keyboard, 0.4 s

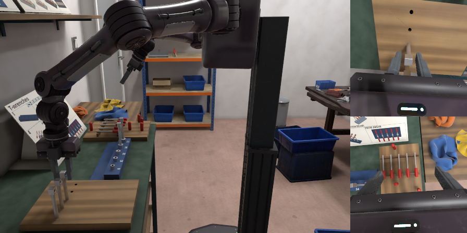R -257 293 1377, -57 82 -1, -2 0 100, 110. L -344 455 733, 0 100 0, 100 0 1, 30. Base. Camera 568, 0 34 94, 100 1 0

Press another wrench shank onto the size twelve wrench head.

L> x30
